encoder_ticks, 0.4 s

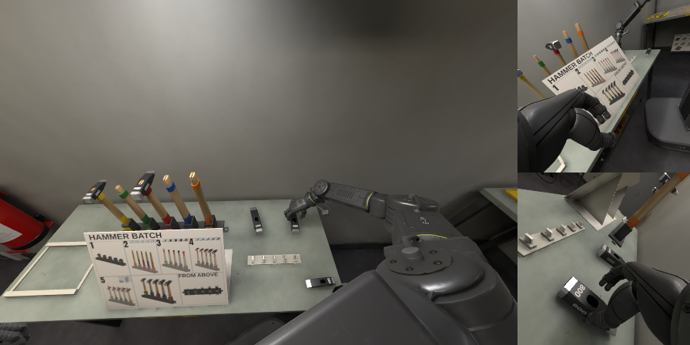R joints 30 59 -60 67 118 -48 -91, 442 -370 57, 0 1 -100, 39 92 1, 46, tips 13 10 105, 20 69 106, 6 69 105, -8 34 55, -17 33 50. L joints 16 90 -44 87 136 -67 -70, 341 443 236, -34 -18 -92, -57 82 4, 23, tips 13 -21 105, 20 -58 105, 5 -57 105, -8 -34 55, -18 -33 49. Torso joints 808. Base. Head -25 44. Camera 127 -34 762, 65 -31 -70, -43 -90 0
2388,2718,1362,2810,3396,1505,1015,46,13,10,105,20,69,106,6,69,105,-8,34,55,-17,33,50,2232,3071,1550,3039,3592,1285,1247,23,13,-21,105,20,-58,105,5,-57,105,-8,-34,55,-18,-33,49,808,0,0,2048,1761,2550

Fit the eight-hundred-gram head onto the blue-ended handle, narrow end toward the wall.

2388,2682,1334,2752,3420,1529,969,35,13,17,105,20,64,106,6,64,105,-8,33,54,-17,33,50,2232,3072,1550,3040,3592,1284,1248,23,13,-22,105,20,-58,105,5,-57,105,-8,-34,55,-18,-33,49,808,0,0,2048,1761,2550
